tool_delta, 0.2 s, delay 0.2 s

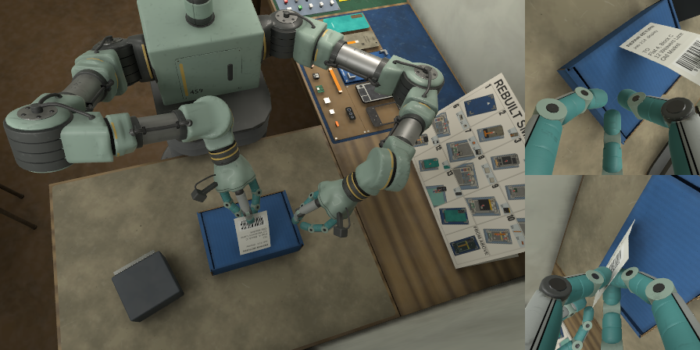R 22 754 241, 34 75 -57, -17 64 74, 0, tips 0 -9 146, 4 2 146, -6 3 146. L 147 785 245, -57 80 -19, -76 -60 -22, 13, tips 0 15 146, 13 -7 147, -13 -8 147. Base. Camera 1769, 6 91 41, 100 -7 0

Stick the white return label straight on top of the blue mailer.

R504546510500500500510t500515491i481489486m518490487 L509512527500499499501t500500501i500500500m500500500 B500500500
